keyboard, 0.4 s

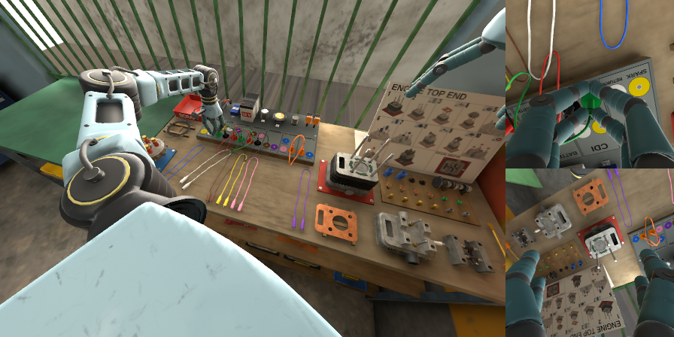R 355 171 271, 0 100 0, -74 0 68, 112, tips 19 -66 131, 19 66 131, -19 66 131, -19 -66 131. L -167 513 582, -3 100 -8, -80 3 61, 0, tips 19 6 131, 19 -7 131, -19 -9 131, -19 10 131. Base. Head 43 54. Camera 1400, 0 81 59, 100 0 0

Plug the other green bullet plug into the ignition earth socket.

L> z8 thumb 0 10 2 index 0 -11 2 middle 0 -8 1 ring 0 7 1
